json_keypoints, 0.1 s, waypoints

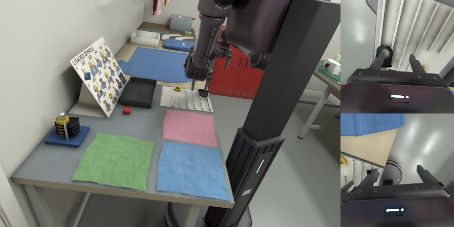R 495 -215 147, 0 0 -100, 0 -100 0, 110. L 388 -16 66, 0 0 -100, 29 96 0, 70. Base. Camera -538 678 606, 73 -41 -55, -42 -90 12
{"right": {"points": [494.9, -214.5, 267.4, 494.7, -149.6, 147.4, 494.7, -279.6, 147.5]}, "left": {"points": [387.5, -16.1, 186.4, 401.3, 27.3, 66.6, 374.9, -58.7, 66.2]}, "base": [0.0, 0.0, 0.000]}

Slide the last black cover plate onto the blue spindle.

{"right": {"points": [494.6, -213.6, 267.7, 494.5, -148.7, 147.6, 494.5, -278.7, 147.7]}, "left": {"points": [384.5, -47.0, 176.4, 401.0, -5.2, 56.4, 368.2, -89.0, 56.4]}, "base": [0.0, -0.2, 0.000]}
